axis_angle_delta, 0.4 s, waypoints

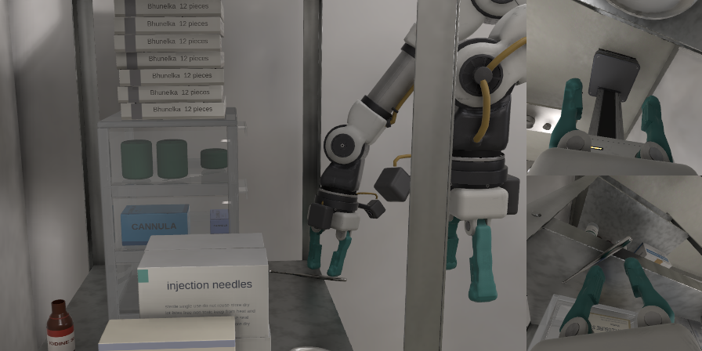R 448 -287 31, 19 7 -98, -62 78 -6, 25. L 393 86 150, 0 0 -100, 0 -100 0, 72. Camera 653 631 362, -11 -97 -19, -99 12 -1

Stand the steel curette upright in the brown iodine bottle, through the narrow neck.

right position: -1.1 0.1 0.2; rotation: 0.08 -0.26 -0.96 26.4; gripper: 1.9
left position: 0.0 0.0 0.0; rotation: -0.54 -0.84 0.01 0.1
